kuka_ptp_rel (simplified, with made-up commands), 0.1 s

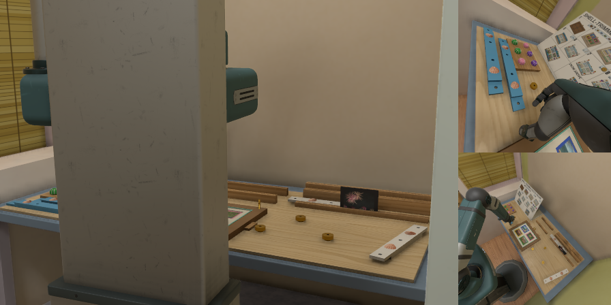R joints -43 70 95 -15 10, 454 394 866, -15 1 -99, 82 57 -12, 30, tips 15 16 125, 15 78 125, 6 44 74. Torso joints 847. Base. Camera -751 -404 1259, 91 37 -19, 37 -93 -1

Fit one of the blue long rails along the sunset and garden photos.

PTP_REL {A1 -0.20, A2 0.66, A3 -0.08, A4 -2.57, A5 5.02}
GRIP(30.4)
